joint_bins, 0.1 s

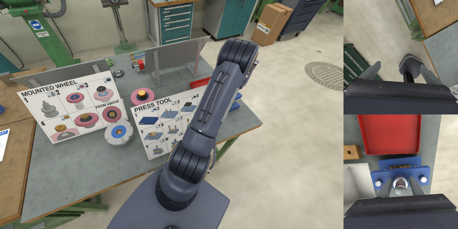R joints 78 31 -10 70 5 60 -60, 110 -731 118, 0 0 -100, -46 -89 0, 48. L joints 10 6 -22 84 -15 81 -6, 359 479 327, 0 0 -100, 42 -91 0, 110. Torso joints 586. Base. Head -52 55. Camera 16 -58 739, 36 -45 -82, -78 -62 0

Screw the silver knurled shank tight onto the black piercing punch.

134 128 137 127 123 129 89 112 128 128 128 128 128 128 128 255 128 128 128 128 128 128
